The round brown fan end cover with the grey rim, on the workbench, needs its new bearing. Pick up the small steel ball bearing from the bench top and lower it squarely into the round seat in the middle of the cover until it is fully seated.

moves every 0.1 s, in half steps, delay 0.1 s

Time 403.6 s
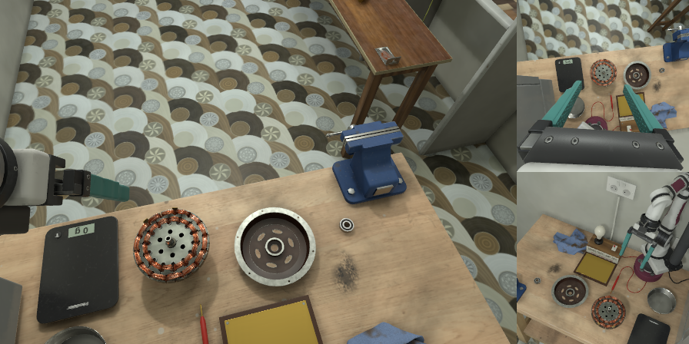C558 R451583291499592538600500503080

hold
R498506510500496502500
R497516522498492504497
R497530540498484510500
R499542558498476516500
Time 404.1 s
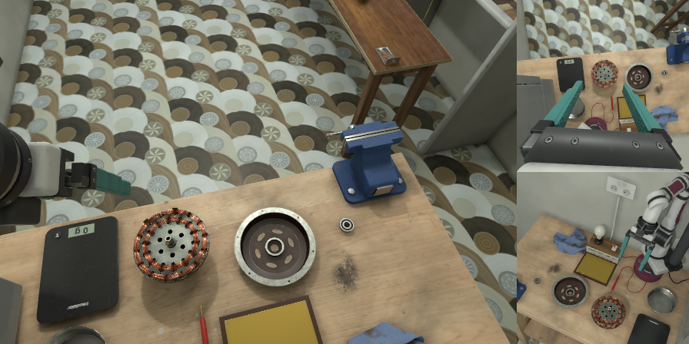C558 R451586295495593537600502507077

R506552572501474520500
R518556580507474522496
R530558585515478524500
R542556585519484522500
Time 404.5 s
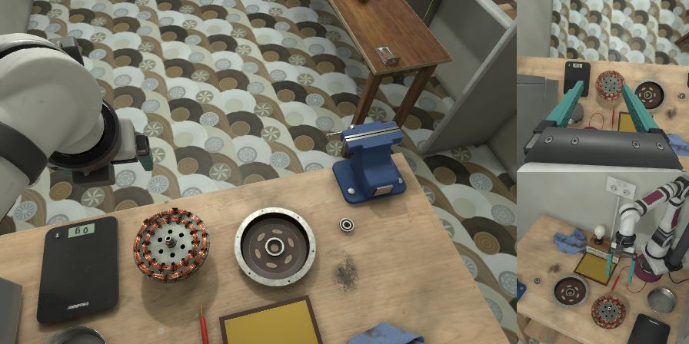C558 R453597310474590535595517526073

R554554581524490519500
R564550574526496515497
R574550566526500513500
R581550560526504511500
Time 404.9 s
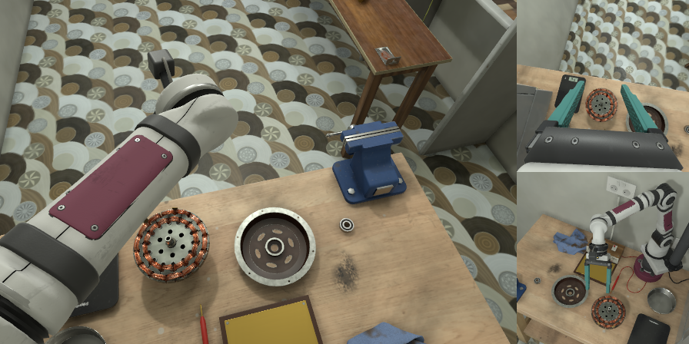C558 R464608326459579546590526536070

R587550552526508507500
R593550544526512503496
R597552536524514501500
R599552529522516499500
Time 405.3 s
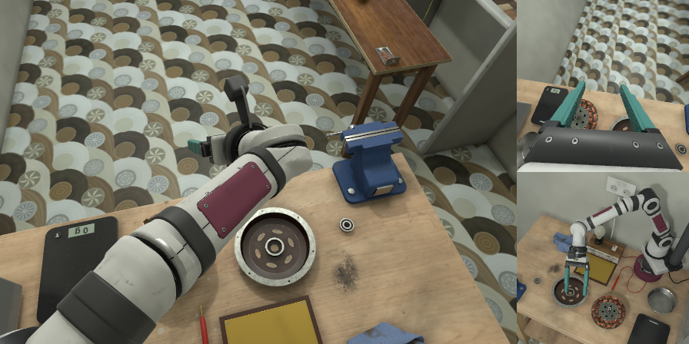C558 R483619337458568560590524536066

R600554521520518497500
R600556515518518494496
R600558507516520492500
R600558501514522492500
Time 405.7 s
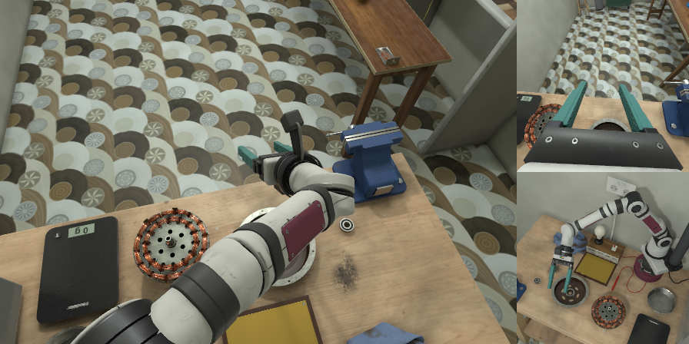C558 R506632341468558575595518527062

R600562493510522492500
R596564486508522490496
R593566478508522490500
R593568474506522490500
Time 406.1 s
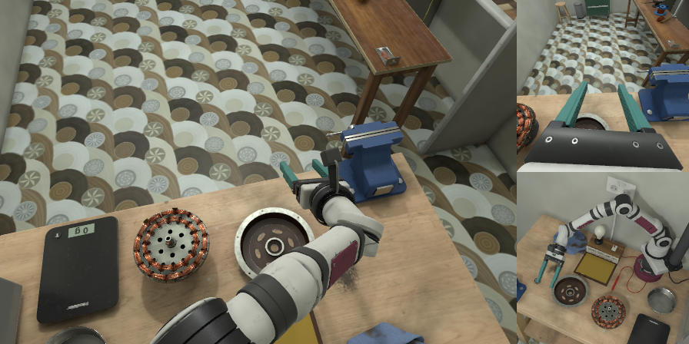C558 R526646339482554582598511514058

R589570468504522490500
R585574464500522490496
R579578460498522490500
R573580458498520492500
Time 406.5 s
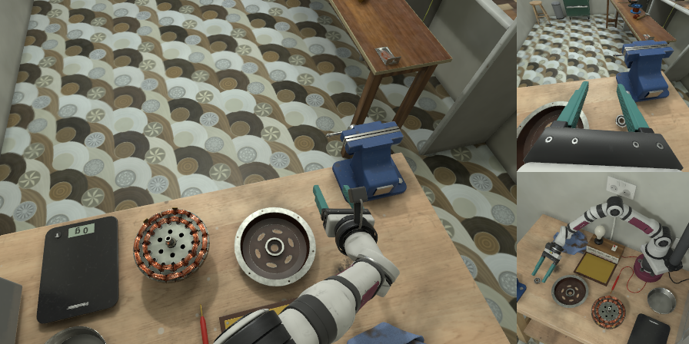C558 R542659333496553585600506501054

R559576457498518492500
R545568465498514494500
R529556475496510496500
R516540484496506496497
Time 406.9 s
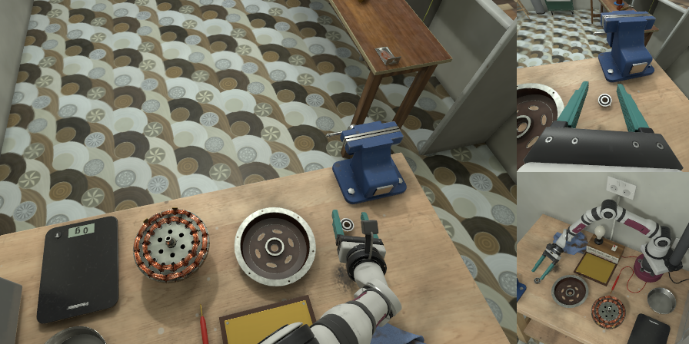C558 R554676325508554584599501490054

R506524492498504498497
R502508498500502500497
R500502500
hold
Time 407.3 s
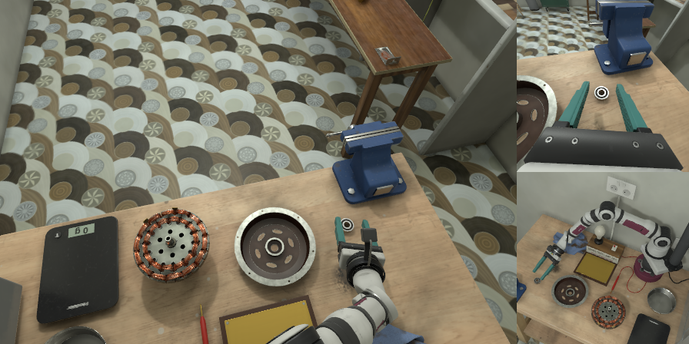C558 R555679324510554583599500488051

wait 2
R500518506
R500534512500500498500
R502536514
R502532512
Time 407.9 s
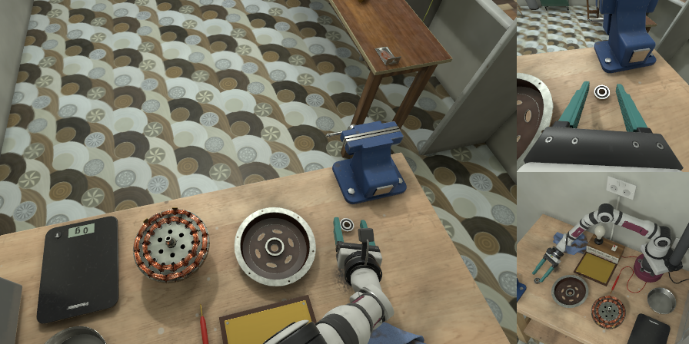C558 R555683325510554583599500488051

R500524506
R500514502
hold
hold
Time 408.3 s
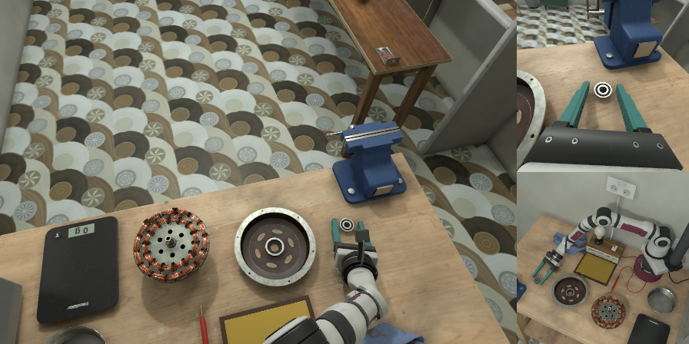C558 R555688327510554583599500488051

R500500500500502500460
R500500500500500500460
R500500500500500500460
R502500500500500500460
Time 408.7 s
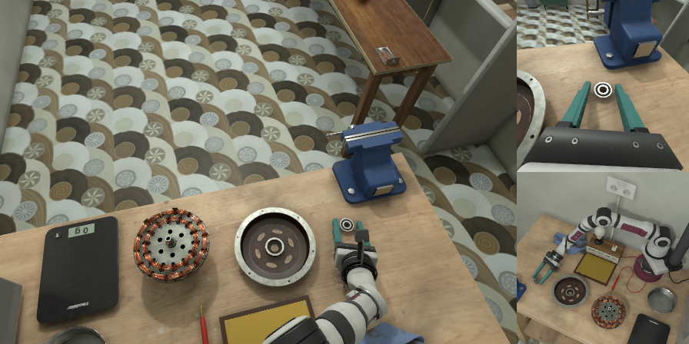C558 R555688327510554583599500488039

R500500500500500500465
hold
hold
hold
R496484498500502500500
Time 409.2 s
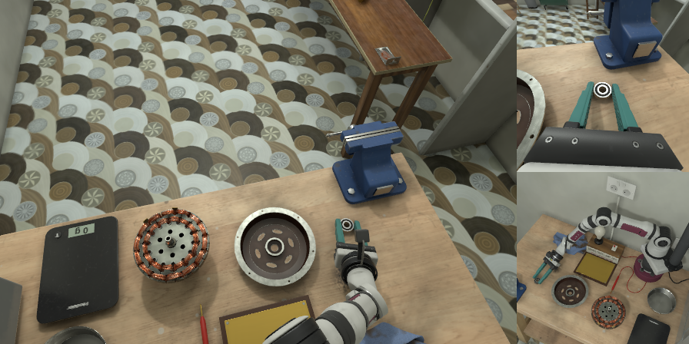C558 R555688327510554583599500488034

R488468496498504500500
R466456489498508502500
R444452485498510502500
R427460478496510502500
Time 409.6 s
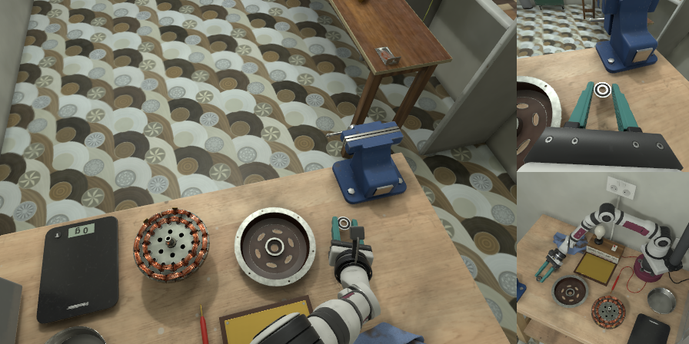C558 R550680325514555582599500483034

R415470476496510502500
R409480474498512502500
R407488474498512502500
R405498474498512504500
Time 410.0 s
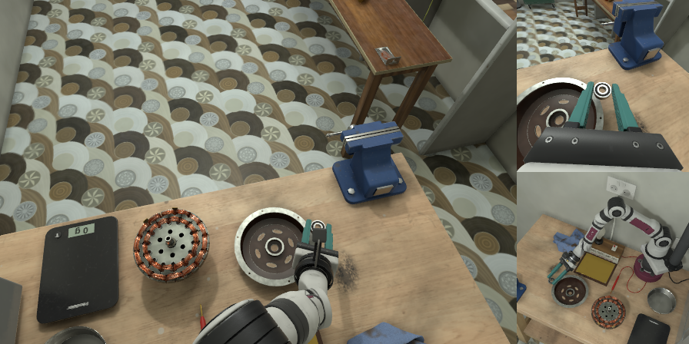C558 R532674319522557579596499474034

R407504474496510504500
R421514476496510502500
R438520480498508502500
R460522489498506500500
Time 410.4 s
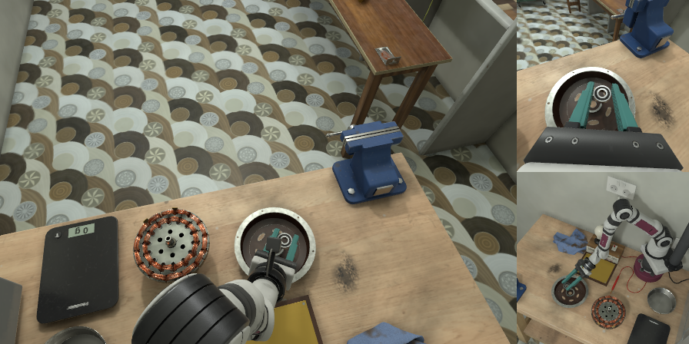C558 R515676313528559576594500466020

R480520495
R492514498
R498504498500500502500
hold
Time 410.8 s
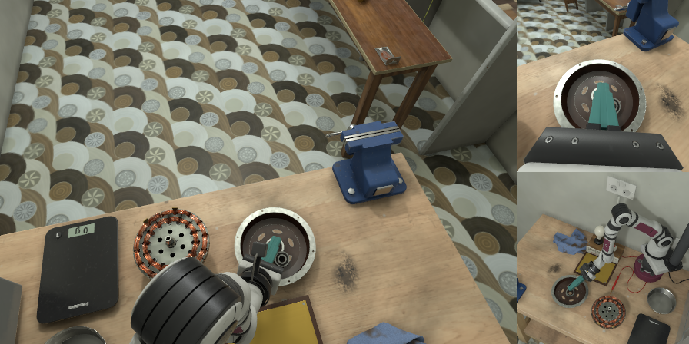C558 R511679312529560575593500464000

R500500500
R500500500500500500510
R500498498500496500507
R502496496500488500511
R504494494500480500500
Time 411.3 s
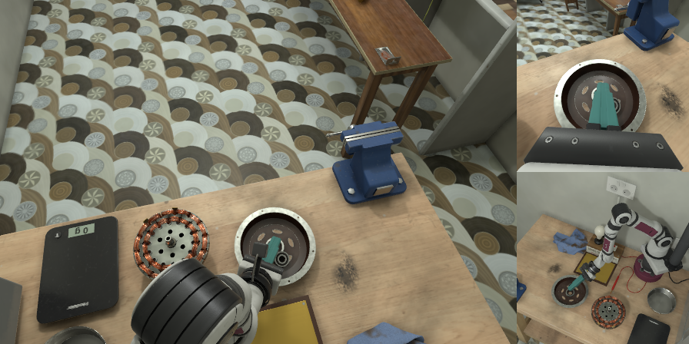C558 R511679312527560575594500466004

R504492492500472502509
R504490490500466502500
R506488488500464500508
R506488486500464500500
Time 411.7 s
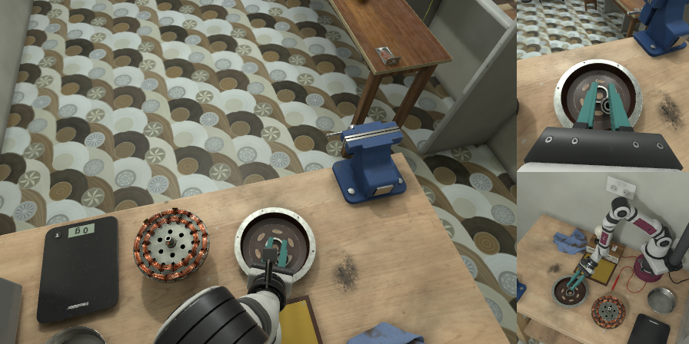C558 R512677310510560579599501486025

R504490486500464502509
R504490486500464502500
R506492486500464502508
R506494484500462502500
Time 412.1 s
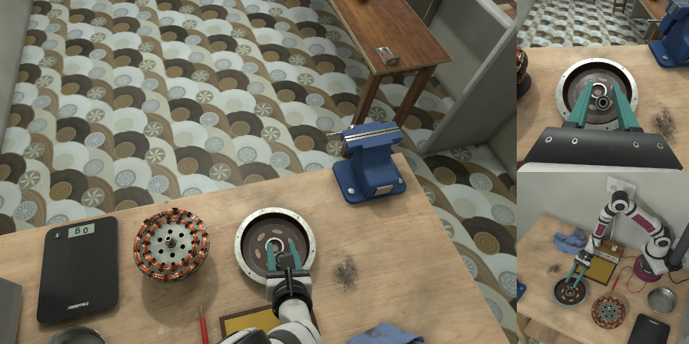C558 R513675308492560580600501509036

R506498484500464500505
R502506488500468500500
R498512496500472502500
R496512500500480502500
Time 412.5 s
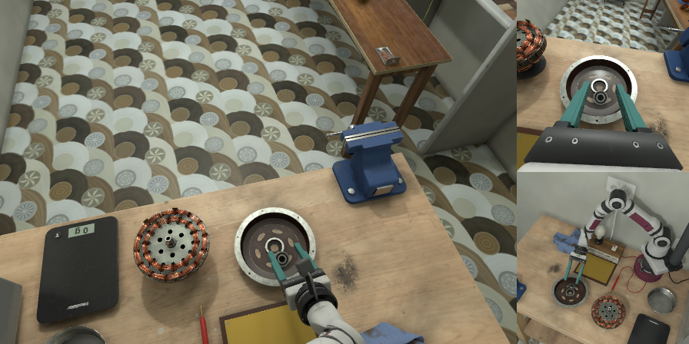C558 R514675305471560575594502534049

R496508502500488500500
R498502502500494498500
R498500500500498500503
R500500500
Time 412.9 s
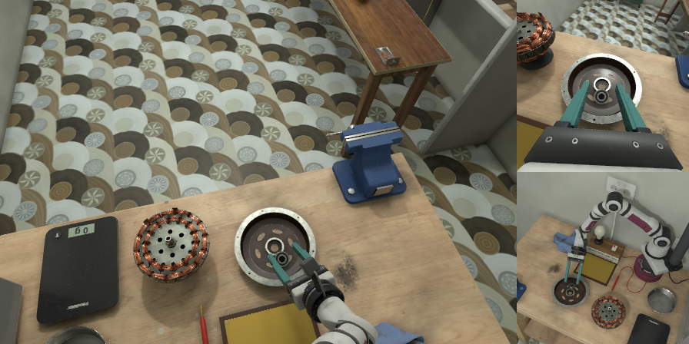C558 R513676305463560571590502544049

hold
hold
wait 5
R498518500500500496500
R498536500498500494500
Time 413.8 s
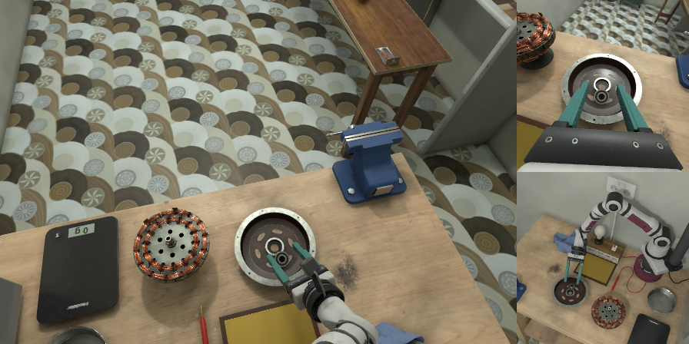C558 R513676305463559571590503544052

R498540500496500494500
R500532500
R500522500
R500512500
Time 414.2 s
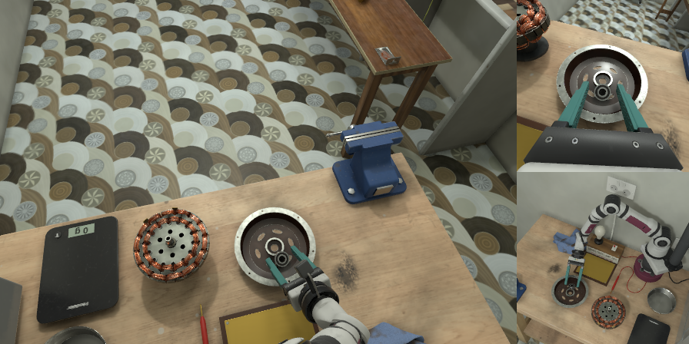C558 R513684305465562570590500544052

R500504500
hold
R500500500500500498460
R500500500500500498460
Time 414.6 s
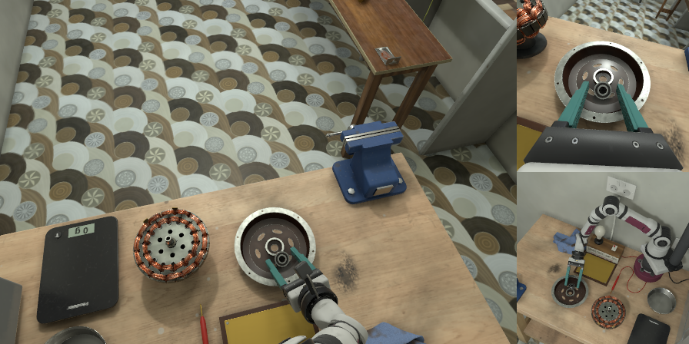C558 R513685305465562570590500544052

R500500500500500500460
R500500500500500500460
R500500500500500500465
hold
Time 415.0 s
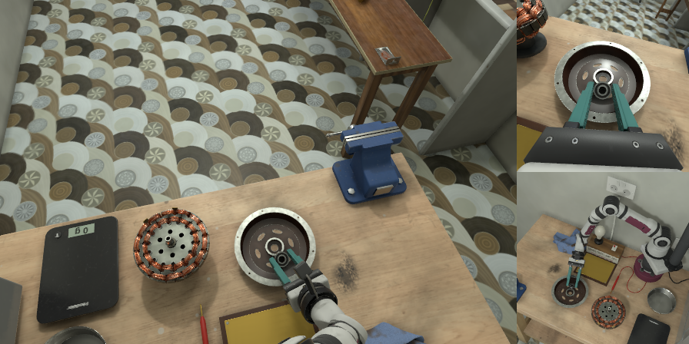C558 R513685305466562570590499544034

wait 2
R500492500
R500484500
R500474500
R500468500
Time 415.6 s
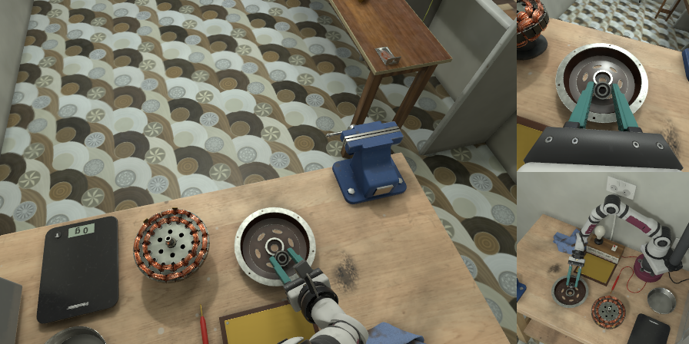C558 R513683305466562570590499544034

R500472502494502498500
R500480504488504496500
R496486512480506493500
R491490520474508491500
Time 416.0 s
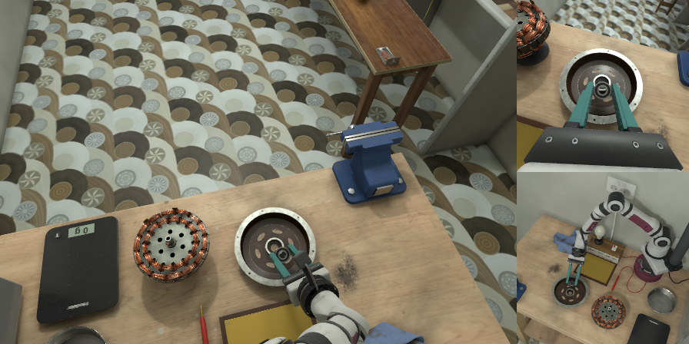C558 R513678305469567567591500542034

R487496528472510489500
R485502530470510489500
R487508526472510489500
R493512520478508489500
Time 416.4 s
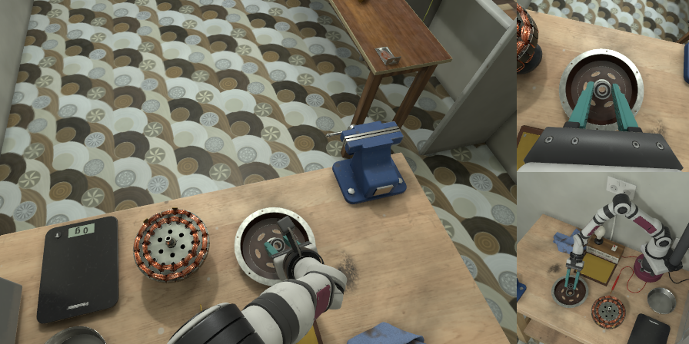C558 R510678311478582553593501536034

R496512512486506494500
R498510504492504496500
R500504500496502498500
hold
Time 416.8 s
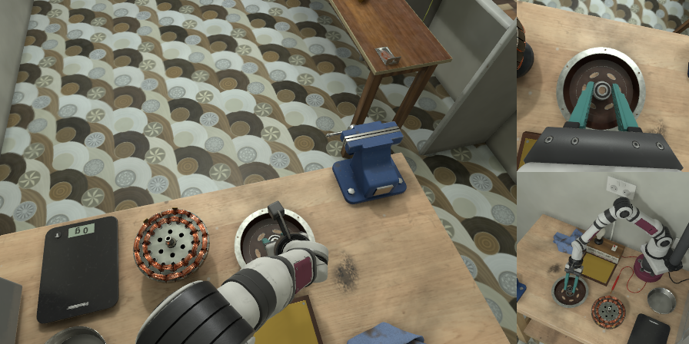C558 R509680313484588546595500532034

R500500500
hold
R500502500
R500508500
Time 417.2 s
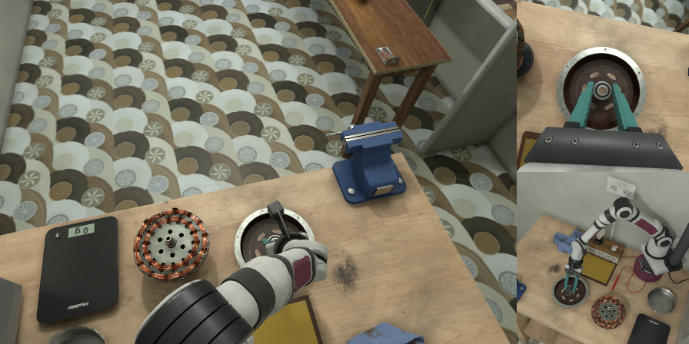C558 R509680313484588545595500532034

R500516500498500500500
R500520498
R500518498
R500514500
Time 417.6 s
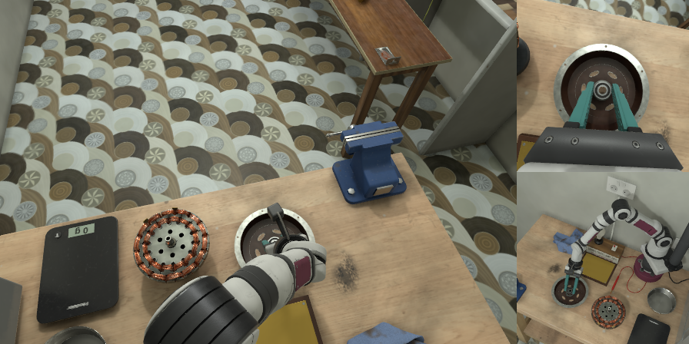C558 R509684313484588544595500532034

R500510500
R500508500502500500500
R500508500504500500500
R500508498506500502500
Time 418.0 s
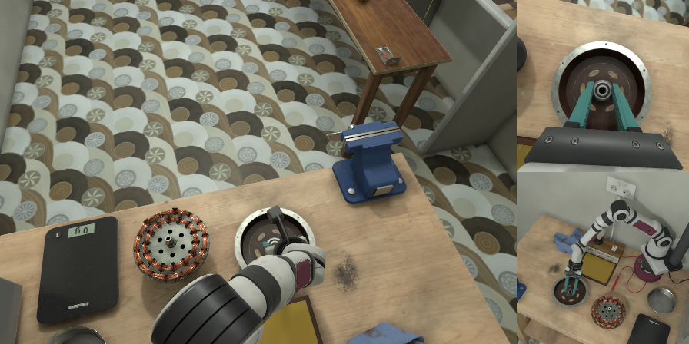C558 R509685313484588546595500532034

R500506498508500504500
R500504500506500502500
hold
hold
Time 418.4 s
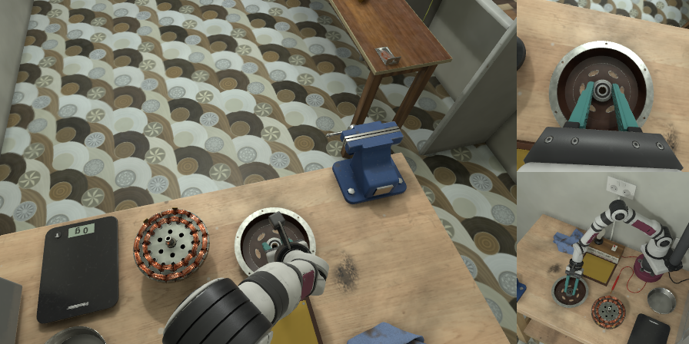C558 R509686313483585550595500532034

R500502500500500500510
R500502500500500500508
hold
hold
hold
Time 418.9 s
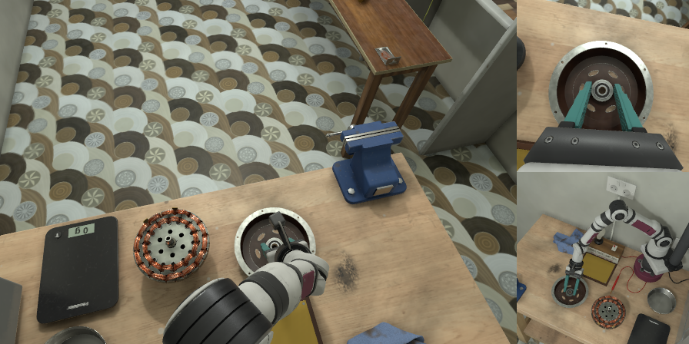C558 R510686313483585550595500532042

R498498500
R498492500
R500492500
R500494500
hold
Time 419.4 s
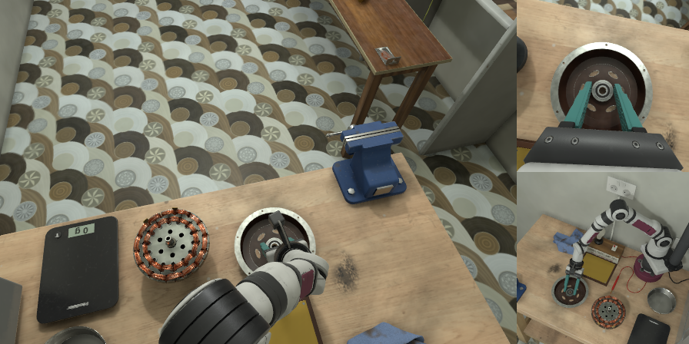C558 R509685313483585549595500532042

hold
hold
R500500500500500500484
hold
hold
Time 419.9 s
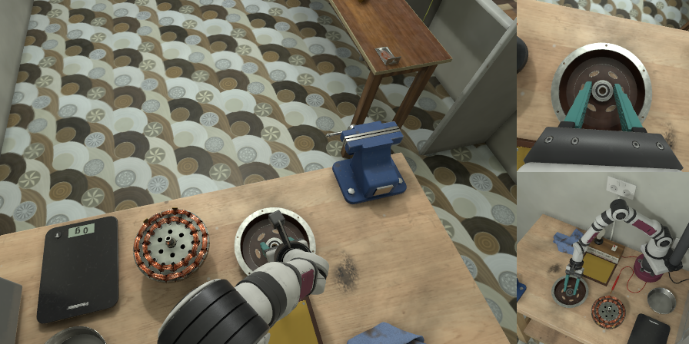C558 R509685313483585549595500532040

hold
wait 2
R500504500
R500508500
R502512500
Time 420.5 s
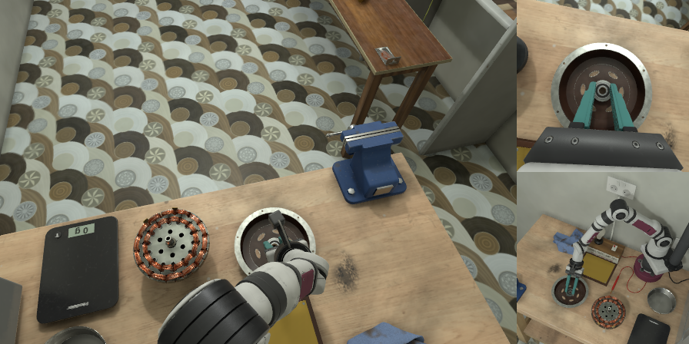C558 R509685313483585549595500532026

R502510500
R500510498
hold
hold
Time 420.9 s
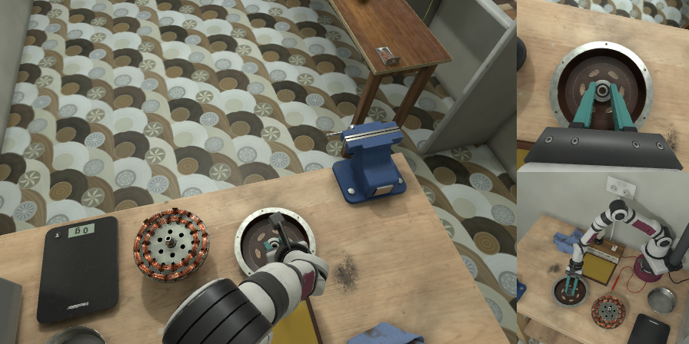C558 R509686313483585550595500532026

R500498498
R500482498498500500540
R502460494500500500540
R504442488500500500540
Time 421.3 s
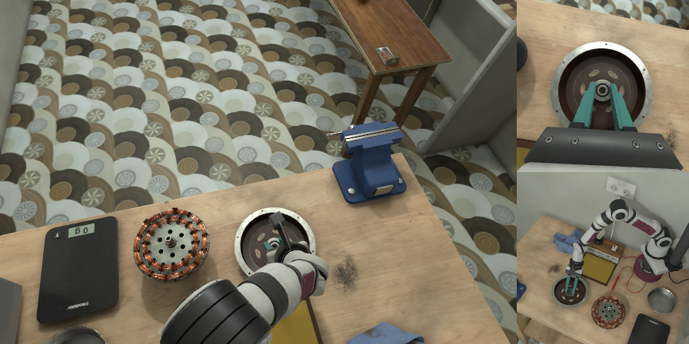C558 R509685313483585550595500532026

R506434482500500500540
R507432476498500500528
R509442474
R509454474
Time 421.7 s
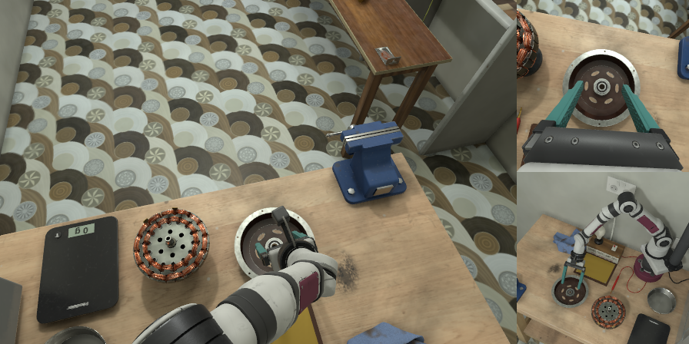C558 R511671309483585550595500532080

R507468480
R504480486
hold
hold
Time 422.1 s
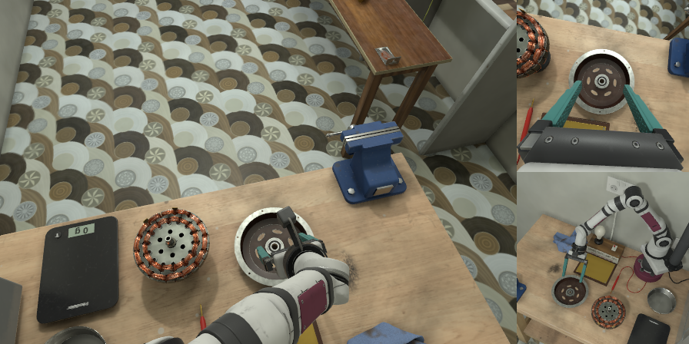C558 R512664304483585549595500532080

R500500500
hold
hold
hold
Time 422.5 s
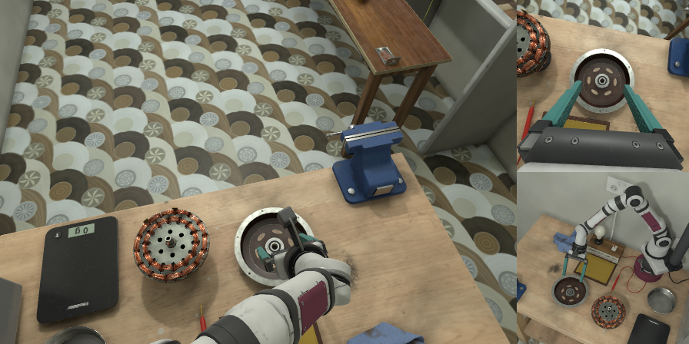C558 R512664304483585549595500532080

hold
hold
hold
hold
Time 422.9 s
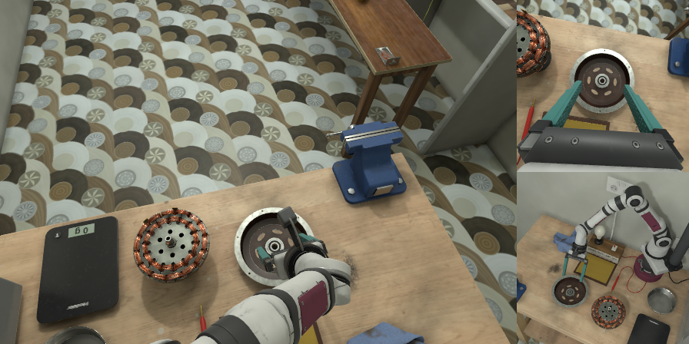C558 R512664304483585549595500532080

done
